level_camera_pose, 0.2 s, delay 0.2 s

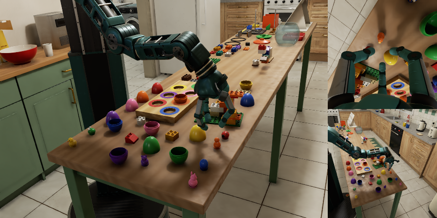R 111 416 792, 0 100 1, -95 0 31, 42, tips 0 -29 153, 25 14 152, -25 15 152. Base. Camera 487, -3 41 91, 100 8 0
R528604448500600501405500531042t500500500i500500500m500500500 B500500500

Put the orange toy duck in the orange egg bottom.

R530605440500600500406500535042
